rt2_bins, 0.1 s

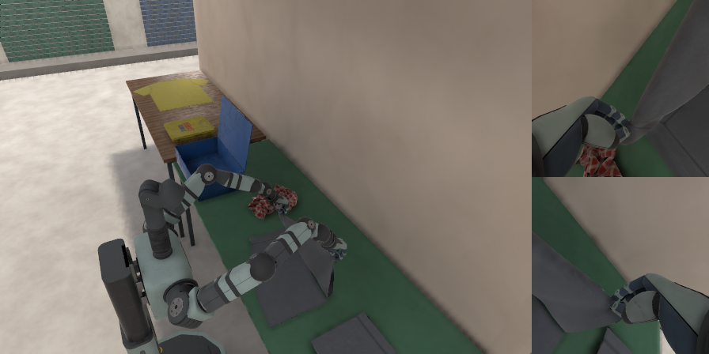R 672 -206 261, 0 -1 -100, 100 -1 0, 0, tips 15 40 102, 19 50 106, 3 46 104, -10 42 102. L 666 210 149, -1 0 -100, -100 -1 1, 0, tips 14 -37 102, 17 -49 105, 3 -48 104, -10 -43 102. Base. Camera 0 -903 1330, 37 72 -59, 90 -44 2

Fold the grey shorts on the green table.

0 128 128 128 128 128 128 255 128 128 128 128 128 128 128 128 128 128 128 128 128 128 128 128 128 128 255 128 128 128 128 128 128 128 128 128 128 128 128 128 128 128
